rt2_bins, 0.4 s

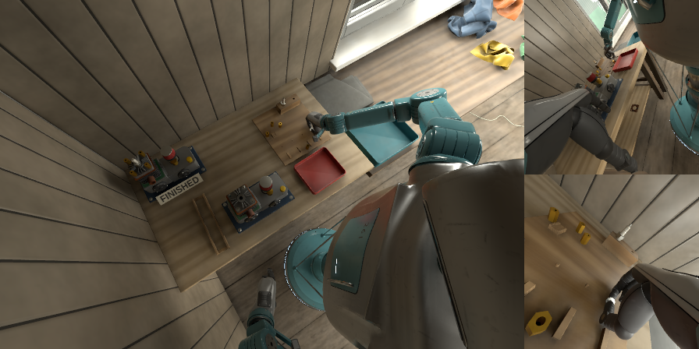R 351 -497 5, 1 -1 -100, 75 -66 1, 0, tips 18 34 105, 19 55 107, 7 44 70. L 280 183 173, 0 0 -100, -34 94 0, 64, tips 15 7 124, 15 -100 125, 7 -44 75. Base. Camera 303 118 993, 16 -31 -94, -92 -39 -3

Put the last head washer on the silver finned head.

0 130 131 128 128 128 128 254 127 131 129 128 126 129 127 128 132 128 128 128 128 128 128 83 128 128 128 128 128 128 128 128 128 128 128 128
